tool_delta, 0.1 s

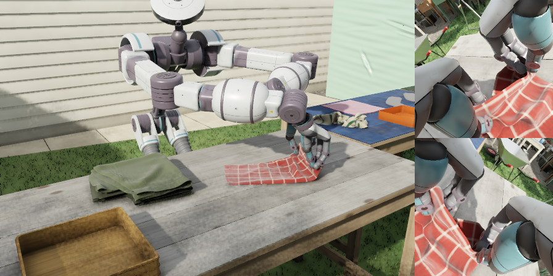R 359 515 1186, 0 100 -1, 91 1 42, 0, tips 22 57 152, 30 74 153, 6 59 152. L 338 518 1309, -1 100 1, -99 -1 16, 0, tips 23 -50 151, 29 -70 154, 6 -70 153. Base. Camera 1383, -1 33 94, 100 2 0

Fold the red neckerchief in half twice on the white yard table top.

R500500500t503526487i499484494m500495497 L500500497500500500500t502477490i500517493m500508496 B500500500
